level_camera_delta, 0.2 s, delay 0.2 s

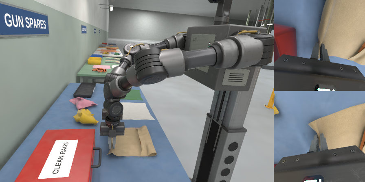R -104 521 840, 0 100 0, 99 0 13, 8. L -84 521 691, 0 100 0, 99 0 13, 8. Base. Camera 1351, 2 32 95, 100 -7 0

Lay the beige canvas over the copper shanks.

R519454503497500503499 L518453502502501504498 B500500500
